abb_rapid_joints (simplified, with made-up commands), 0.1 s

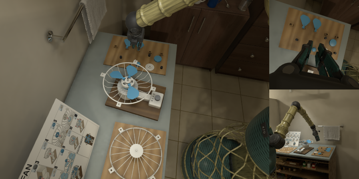R joints 138 3 -11 93 -22 -46 100, 795 -423 190, -3 -35 -94, -100 6 0, 20. Torso joints 608. Base. Camera 721 311 939, 5 -50 -86, -99 -16 4
MoveAbsJ [137.9,2.7,-10.5,92.8,-22.2,-45.6,99.8], v10, fine, tool0;
g_MoveTo 20.2;
Set_torso [607.6];
Set_base [0.0,0.0,0.0];

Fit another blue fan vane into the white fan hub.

MoveAbsJ [136.7,6.6,-12.3,91.8,-23.9,-43.6,96.7], v300, fine, tool0;
